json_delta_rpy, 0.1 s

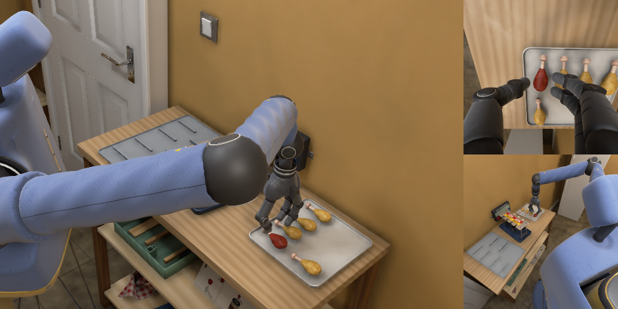R 743 17 80, 0 1 -100, 80 60 0, 39, tips 0 -32 177, 15 30 178, -15 30 178. Base. Camera 500 -1097 1103, 8 81 -58, 100 -5 6

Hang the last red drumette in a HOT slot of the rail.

{"arm": {"position": {"x": -2.7, "y": 3.3, "z": -4.5}, "rotation": {"roll": 0.0, "pitch": 0.0, "yaw": 1.0}}}
